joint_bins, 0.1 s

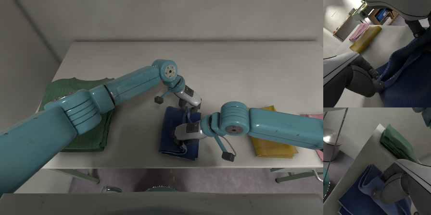R joints 50 48 -80 124 55 -49 -6, 317 -80 843, 0 0 -100, 19 98 0, 2, tips 10 41 123, 17 58 125, 4 58 125. L joints 62 -2 -71 58 80 -63 -55, 455 -107 841, 0 0 -100, 20 98 0, 0, tips 16 -42 122, 16 -58 125, 4 -55 124. Torso joints 333. Base. Head 0 57. Camera 129 0 1376, 54 0 -84, 0 -100 0

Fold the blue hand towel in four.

129 127 128 128 129 125 128 0 127 117 133 128 135 131 128 132 130 127 128 130 127 130 128 126 0 127 132 130 128 126 129 128 127 129 128 128 128 128 128 128
